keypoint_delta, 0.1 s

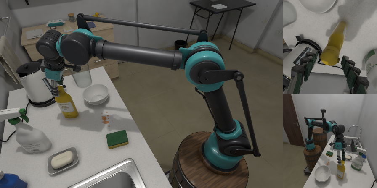R -386 486 544, -34 92 19, 1 21 -98, 57. Camera 697, -1 70 72, 100 1 0

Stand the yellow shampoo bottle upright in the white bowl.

R501500500499505475499494526
